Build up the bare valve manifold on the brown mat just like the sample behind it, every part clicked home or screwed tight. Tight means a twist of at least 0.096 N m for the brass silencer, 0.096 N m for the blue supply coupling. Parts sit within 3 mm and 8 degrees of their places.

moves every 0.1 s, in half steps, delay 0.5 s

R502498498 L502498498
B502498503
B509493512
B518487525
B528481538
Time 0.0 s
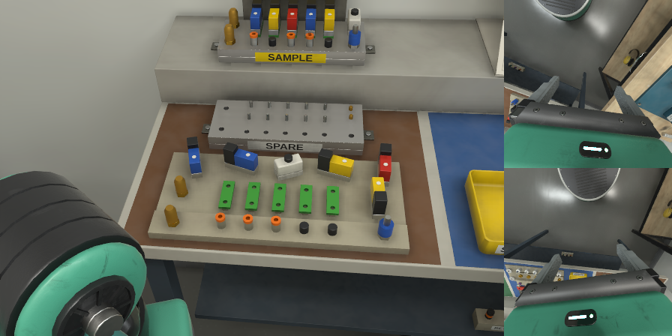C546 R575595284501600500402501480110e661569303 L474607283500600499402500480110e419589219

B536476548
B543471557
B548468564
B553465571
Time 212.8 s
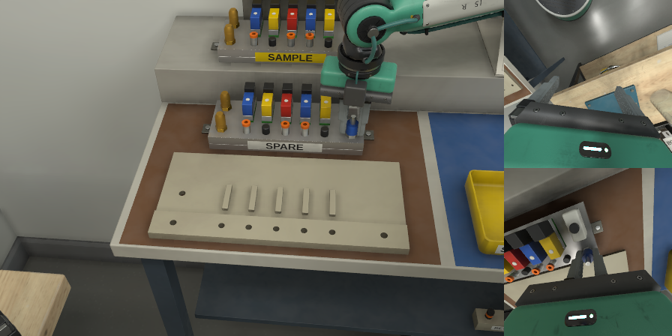C546 R536653416501600500593499464019e628579416 L441606282500600499434500425110e435590197

R501498499500460500500
R501498499500418500500
R503498497500398500500e493492502
R503498497500394500500
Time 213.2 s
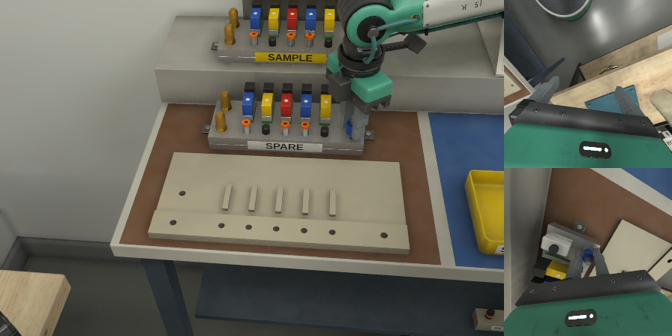C546 R536653416501600500538499407033e628580416 L441607282500600499434500425110e435589197

R501498499500394500500
R501498499500396500500
R501498499500394500500
R501498499500394500500e494496500
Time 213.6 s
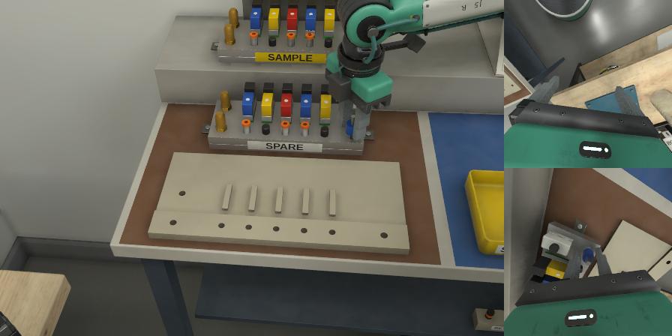C546 R536653416501600500556499417029e628580416 L441607282500600499434500425110e435589197

R501498499499396501500
R501498499499394501500
R501500499501396501500e496494502
R500498500501394501500
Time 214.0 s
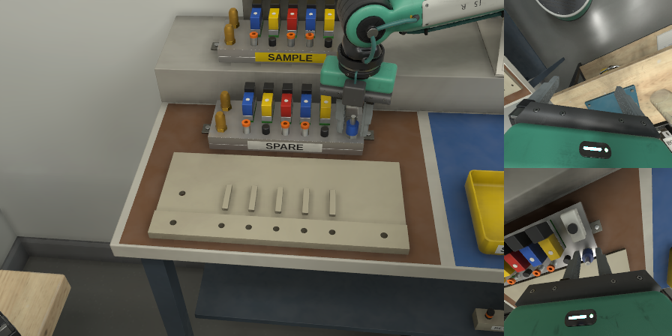C546 R536653416501600500598499480029e627579416 L441607282500600499434500425110e435590197

R501498499500394500500
R503498500500394500500
R504498498500394500500
R501498499500396500500e494498500
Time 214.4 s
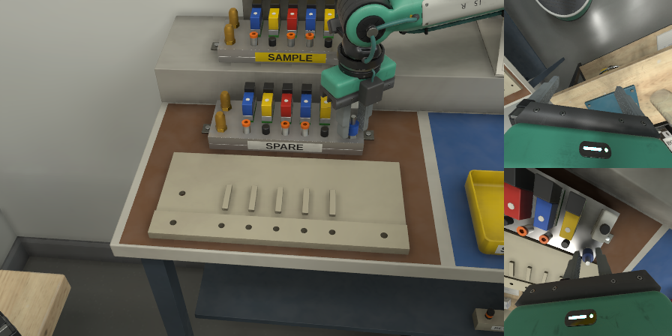C546 R537653416501600499584499555029e627579416 L441607282500600499434500425110e435589197

R501498499499396501500
R501498499499396501500
R501500499500396500500e493494502
R501498499500396500500
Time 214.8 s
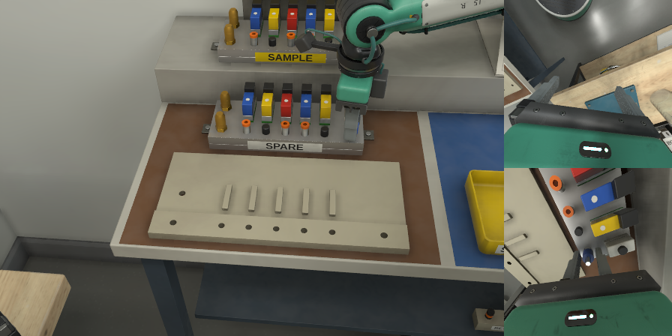C546 R536653416501600500520500598029e627578416 L441607282500600499434500425110e435590197

R501496499500394500500
R501496499500402500500
R501498499500436500500
hold
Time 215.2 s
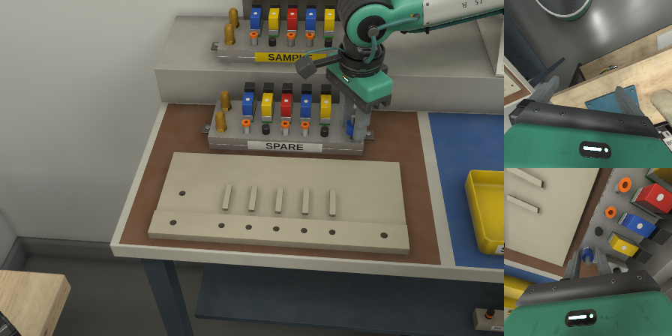C546 R537653416501600499445501583029e627578416 L441607282500600499434500425110e435589197

hold
R501498499500500500471
hold
hold
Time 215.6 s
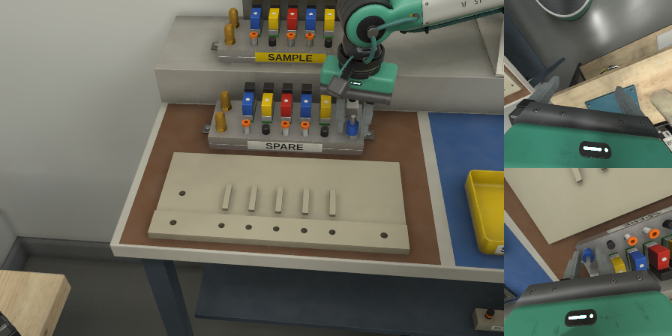C546 R536653416501600500403501522029e627577416 L441607282500600499434500425110e435589197

hold
hold
hold
R501498499500544500500
